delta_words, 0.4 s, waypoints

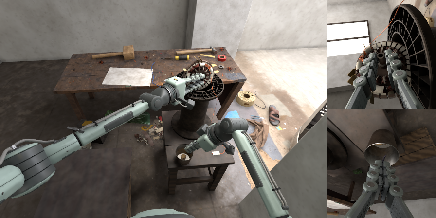R 104 614 381, -41 88 24, -59 -6 -80, 0. L 141 414 564, 74 15 66, -1 98 -20, 15. Camera 1091, 0 71 70, 100 0 0

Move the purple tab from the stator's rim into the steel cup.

R left 3 down 9 away 2 tipaway 0 L left 1 up 1 tipaway 0 close 15
